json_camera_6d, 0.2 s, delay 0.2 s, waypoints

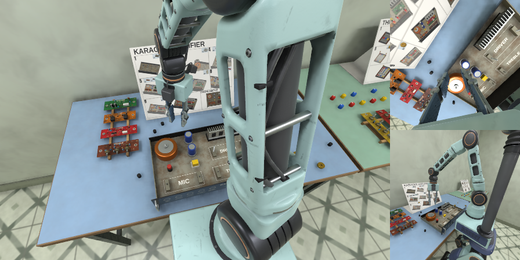R -63 -41 657, -2 61 79, 91 33 -24, 37. Base. Camera 644, 0 -59 -81
{"arm": {"position": [-0.063, -0.041, 0.657], "rotation": [0.409, -0.720, 0.561, 0.913, 0.333, -0.238], "gripper": 0.037}, "base": [0.000, 0.000, 0.000]}

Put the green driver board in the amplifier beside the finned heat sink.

{"arm": {"position": [-0.153, -0.082, 0.687], "rotation": [0.652, -0.557, 0.514, 0.755, 0.532, -0.383], "gripper": 0.074}, "base": [0.000, 0.001, 0.000]}
